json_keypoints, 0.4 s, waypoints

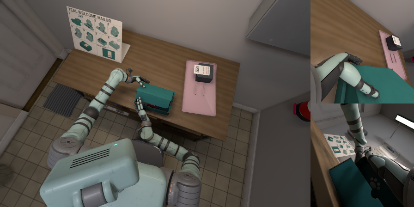R 406 51 868, 80 19 -56, 45 42 79, 24, tips 47 87 62, 22 116 86, 4 131 84. L 553 67 907, -27 -93 -25, -74 4 67, 81, tips 15 12 103, 18 -88 105, 2 -88 106. Base. Camera 140 -92 1797, 31 7 -95, 26 -97 1
{"right": {"points": [309.5, 27.8, 935.4, 396.0, 41.4, 850.4, 415.9, 59.8, 885.0], "thumb": [46.9, 87.0, 62.3], "index": [22.1, 116.3, 85.7], "middle": [4.2, 130.8, 83.5]}, "left": {"points": [585.6, 179.1, 937.0, 516.1, 69.2, 941.2, 590.3, 65.6, 873.5], "thumb": [14.7, 11.9, 102.6], "index": [17.7, -88.0, 104.6], "middle": [2.2, -88.5, 105.7]}, "base": [0.0, 0.0, 0.000]}

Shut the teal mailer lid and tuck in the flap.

{"right": {"points": [308.5, 28.9, 940.6, 373.2, 43.7, 838.5, 399.6, 60.8, 866.4], "thumb": [47.0, 86.9, 62.3], "index": [22.3, 120.3, 81.4], "middle": [3.2, 123.7, 91.6]}, "left": {"points": [577.5, 177.0, 937.1, 509.5, 68.4, 927.6, 584.4, 64.7, 875.0], "thumb": [11.7, 9.8, 103.7], "index": [17.8, -89.1, 103.9], "middle": [0.2, -82.5, 106.7]}, "base": [0.0, -0.1, 0.000]}
